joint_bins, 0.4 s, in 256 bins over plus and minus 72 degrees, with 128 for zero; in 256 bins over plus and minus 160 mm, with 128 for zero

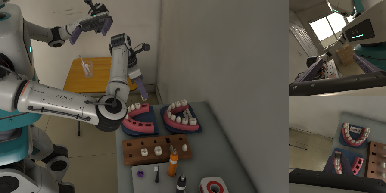R joints 67 21 -66 97 -131 101 72, 538 -82 103, 35 -4 -93, -13 -99 0, 24. L joints 44 38 -27 100 -41 87 -76, 355 65 330, -44 -90 -7, -84 44 -31, 128. Torso joints 345. Base. Camera 223 -821 690, 32 73 -60, 92 -38 2

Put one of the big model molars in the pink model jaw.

123 129 125 127 124 122 128 0 128 128 128 128 128 128 128 255 128 128 128 128
